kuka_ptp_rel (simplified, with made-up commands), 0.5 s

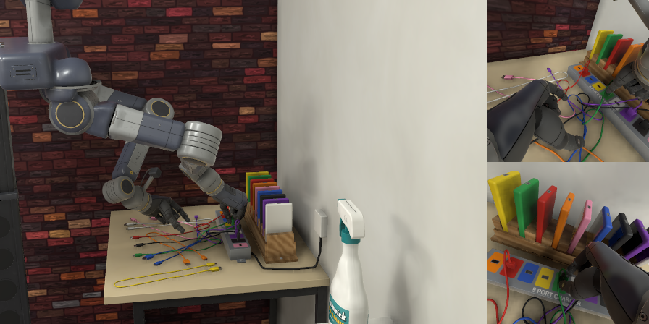R joints 19 73 -116 84 27 -55 121, 541 -13 63, 8 31 -95, 96 -29 -1, 0, tips 14 35 125, 16 52 126, 7 45 62, -10 42 56, -22 42 51. L joints -9 66 -131 96 27 -104 -150, 391 9 62, 63 -32 -71, -44 -90 2, 51, tips 15 -2 125, 15 -92 125, 7 -43 74, -10 -40 66, -22 -39 59. Torso joints 645. Base. Camera -71 -1752 739, 34 91 -26, 94 -35 -1

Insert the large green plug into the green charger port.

R: PTP_REL {A1 -0.83, A2 1.15, A3 -0.94, A4 -1.45, A5 2.97, A6 2.10, A7 -1.50}
L: PTP_REL {A1 -0.05, A2 -0.01, A3 0.04, A4 -0.13, A5 0.03, A6 0.07, A7 -0.08}
L: GRIP(50.8)
